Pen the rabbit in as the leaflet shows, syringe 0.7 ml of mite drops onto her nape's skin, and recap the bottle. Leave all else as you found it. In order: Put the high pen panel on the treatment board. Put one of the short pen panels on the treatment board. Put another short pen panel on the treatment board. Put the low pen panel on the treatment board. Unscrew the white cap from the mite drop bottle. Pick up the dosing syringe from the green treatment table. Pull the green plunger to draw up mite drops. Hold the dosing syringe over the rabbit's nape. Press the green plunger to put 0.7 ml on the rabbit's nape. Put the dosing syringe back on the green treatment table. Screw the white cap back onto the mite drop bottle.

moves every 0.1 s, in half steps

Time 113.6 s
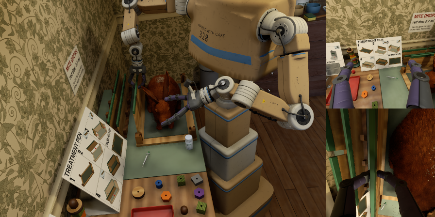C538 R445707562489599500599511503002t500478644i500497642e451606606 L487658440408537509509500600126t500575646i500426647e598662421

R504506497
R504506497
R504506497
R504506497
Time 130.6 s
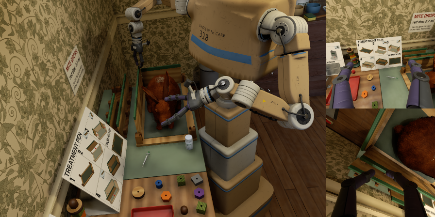C538 R441696608491599495557502418024t500479646i500520646e485605643 L487658440408537509509500600126t500575646i500426647e598662421

R455496434504448497500
R455496434505448498500
R456496435505448498500
R456496435504448497500
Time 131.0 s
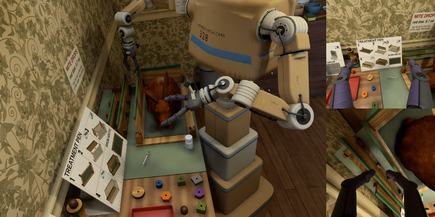C538 R432696595495600496583502445024t500479646i500520646e470605632 L487658440408537509509500600126t500575646i500426647e598662421

R455496432504448497500
R455496432505448498500e437494424
R455496429505448498500e442490415
R452498421505452498500
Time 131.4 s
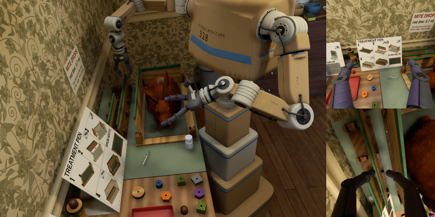C538 R422696581498600498598501479024t500479646i500520646e457604617 L487658440408537509509500600126t500575646i500426647e598662421

R455502409504458497500
R461506401503470499500
R468508397502482501500
R471510395
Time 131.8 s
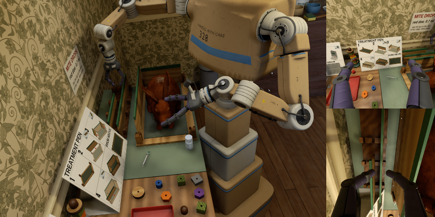C538 R413698561501600500600499502024t500479646i500520646e448605595 L487658440408537509509500600126t500575646i500426647e598662421

R475512397
R476514395
R477518398
R481530414
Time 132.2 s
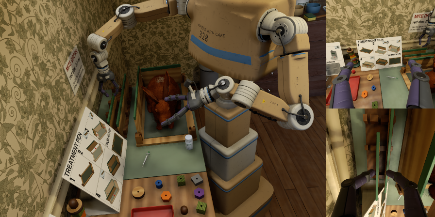C538 R407702540501600500600499503024t500479646i500520646e447610569 L487658440408537509509500600126t500575646i500426647e598662421

R490548451
R497548480
R500526500
hold
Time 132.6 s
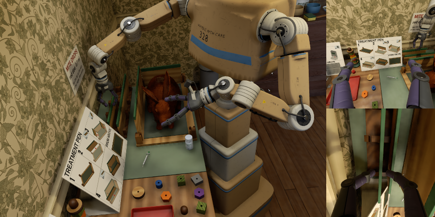C538 R405710533501600500600499503024t500479646i500520646e452618553 L487658440408537509509500600126t500575646i500426647e598662421

hold
hold
hold
hold
R507496504
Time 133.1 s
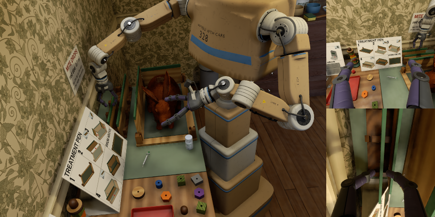C538 R405710533500600500600500503024t500479646i500520646e452619554 L487658440408537509509500600126t500575646i500426647e598662421

R510496506
hold
hold
hold
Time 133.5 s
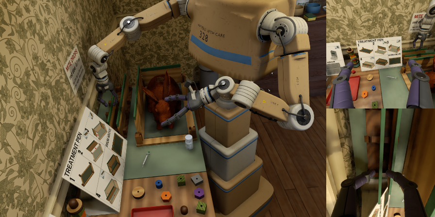C538 R405710533500600500600500502024t500479646i500520646e451618555 L487658440408537509509500600126t500575646i500426647e598662421

R507508504t500503500i500498500
R507522504t500504500i500496500
R507532504t500504500
R506530501500498500500t500504500i500496500
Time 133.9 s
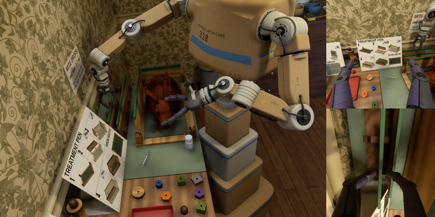C538 R406715534500600500600500502018t500483646i500517646e453622553 L487658440408537509509500600126t500575646i500426647e598662421

R506516501t500504500i500496500
R506504501t500504500i500496500
Rt500504500i500496500
Rt500504500i500496500
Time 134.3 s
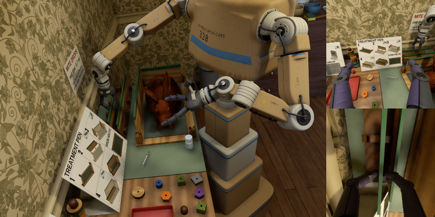C538 R406717533500600500600500503009t500488646i500513646e455625551 L487658440408537509509500600126t500575646i500426647e598662421

Rt500504500i500496500
Rt500503499i500495498
Rt500511495i500483492
R505490503t500519490i500471484
R504464505t500521488i500469481
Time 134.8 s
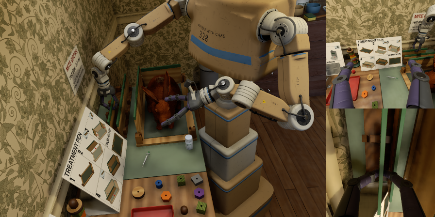C538 R406717533500600500600500503003t500490645i500510646e455625551 L487658440408537509509500600126t500575646i500426647e598662421

R505430503t500522488i500469481
R507398504
R510380503
R510376503e482410540
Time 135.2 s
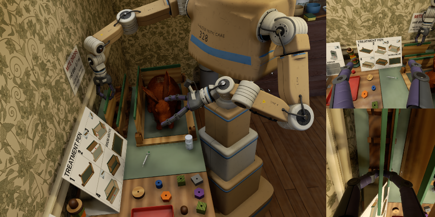C538 R405697533499600500600501503003t500491645i500510646e449611561 L487658440408537509509500600126t500575646i500426647e598662421

R514380499500496500500e492412527
R528388486498484503500e498410533
R543402469496470507500e503418527 Le497498501
R560416458498456508500e508428518
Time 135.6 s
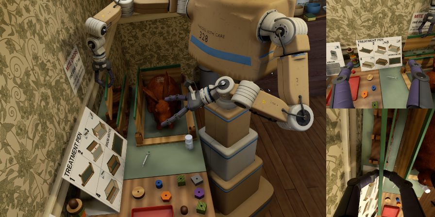C538 R410676529495600498598505517003t500491645i500510646e447593570 L487658440408537509509500600126t500575646i500426647e598663420

R564424446497448510500e510440506
R569446442498442508500e510458490
R564466442500440504500
R563482439502438501500
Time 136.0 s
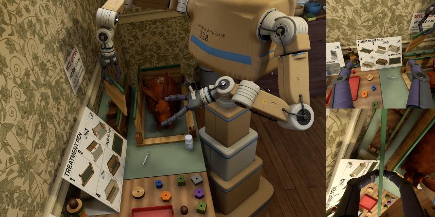C538 R423667517491599494583510555003t500491645i500510646e449583570 L487658440408537509509500600126t500575646i500426647e598662421

R560492442504440500500
R561496440503440502500
R562498443502440501500
R561498444503440499500
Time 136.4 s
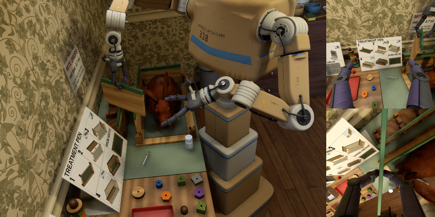C538 R435667505493600494552509585003t500491645i500510646e452581561 L487658440408537509509500600126t500575646i500426647e598662421

R558500445504440500500
R553500449503446502500
R551502457502454501500
R556508465503458499500
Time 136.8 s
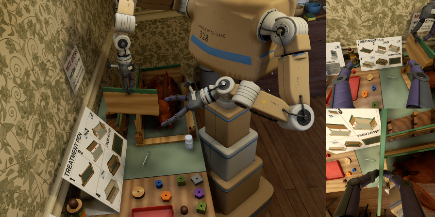C538 R446668495495600494517506598003t500491645i500510646e456580551 L487658440408537509509500600126t500575646i500426647e598662421

R567518471503462499500
R580532483504472497500
R591548496505482496500e512522466
R599558507505490496500
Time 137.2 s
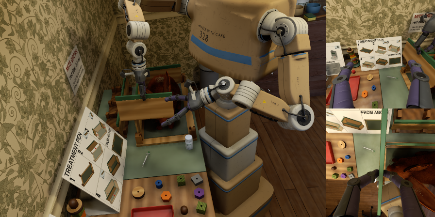C538 R463677491497600497499503600003t500491645i500510646e458583543 L487658440408537509509500600126t500575646i500426647e598662421

R594558511505496496500
R584562514505498496500
R567570515
R536570513501498498500
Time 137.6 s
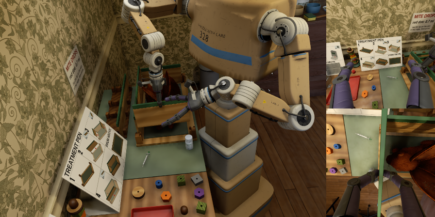C538 R479691493499600500497500600003t500491645i500510646e460592537 L487658440408537509509500600126t500575646i500426647e598662421

R512564511
R500538509
hold
hold
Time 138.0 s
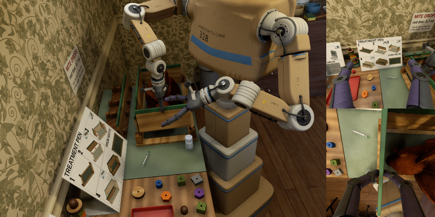C538 R479698494500600500497500600003t500491645i500510646e460598535 L487658440408537509509500600126t500575646i500426647e598662421

hold
hold
hold
hold
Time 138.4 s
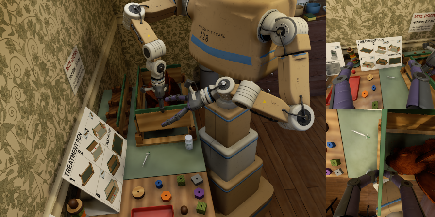C538 R479698494500600500497500600003t500491645i500510646e460598535 L487658440408537509509500600126t500575646i500426647e598662421

hold
R498498503
R496498503
R496498503
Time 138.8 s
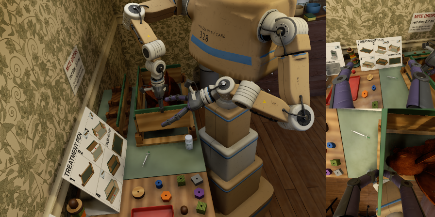C538 R478698494500600500497500600003t500491645i500510646e460598536 L487658440408537509509500600126t500575646i500426647e598662421

hold
hold
hold
R501500503
R501504503
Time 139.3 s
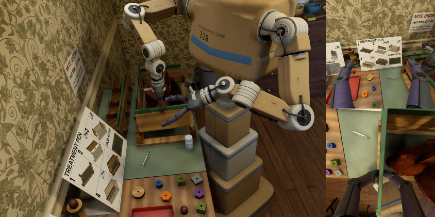C538 R478698494500600500497500600003t500491645i500510646e460598536 L487658440408537509509500600126t500575646i500426647e598662421

R501506503501502503500
R501508503
R501508503
R503508504
